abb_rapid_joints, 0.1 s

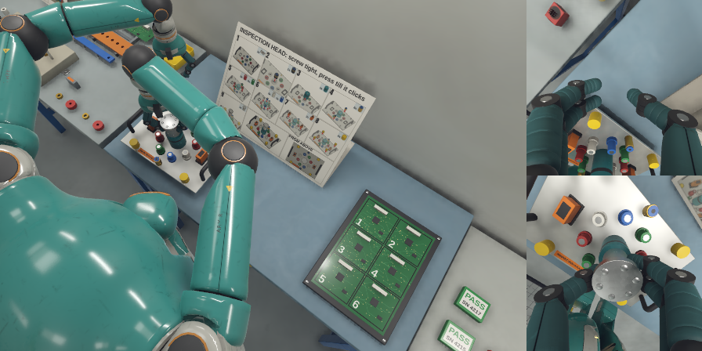R joints 104 -6 -67 59 85 -95 128, 365 222 132, 3 -2 -100, 73 -68 4, 26, tips 0 -21 145, 12 22 147, -12 22 147. L joints 84 69 -76 80 -84 83 -17, 527 354 103, 1 0 -100, 70 -71 1, 30, tips 0 24 145, 12 -23 146, -12 -23 146. Torso joints 485. Base. Camera 99 -273 897, 36 24 -90, 60 -80 2
T_ROB_R: MoveAbsJ [104.0,-6.1,-66.7,58.5,84.8,-95.1,127.6], vmax, fine, tool0;
T_ROB_R: g_MoveTo 26.0;
T_ROB_R: Set_thumb [0.0,-21.1,145.0];
T_ROB_R: Set_index [11.5,22.2,146.7];
T_ROB_R: Set_middle [-11.5,21.7,146.6];
T_ROB_L: MoveAbsJ [83.6,69.3,-76.5,80.2,-83.7,82.7,-17.1], vmax, fine, tool0;
T_ROB_L: g_MoveTo 29.9;
T_ROB_L: Set_thumb [0.0,24.1,145.0];
T_ROB_L: Set_index [11.5,-22.8,146.3];
T_ROB_L: Set_middle [-11.5,-23.0,146.2];
Set_torso [485.4];
Set_base [0.0,0.0,0.0];

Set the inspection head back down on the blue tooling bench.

T_ROB_R: MoveAbsJ [103.5,-8.4,-67.3,55.2,83.6,-93.6,126.3], vmax, fine, tool0;
T_ROB_R: g_MoveTo 11.2;
T_ROB_R: Set_thumb [0.0,4.4,133.6];
T_ROB_R: Set_index [11.5,-0.4,137.3];
T_ROB_R: Set_middle [-11.5,-0.8,136.8];
T_ROB_L: MoveAbsJ [83.5,69.1,-76.5,80.2,-83.7,82.7,-16.9], vmax, fine, tool0;
T_ROB_L: g_MoveTo 29.7;
T_ROB_L: Set_thumb [0.0,23.4,145.0];
T_ROB_L: Set_index [11.5,-22.5,146.2];
T_ROB_L: Set_middle [-11.5,-22.3,146.1];
Set_base [-0.1,0.0,0.0];
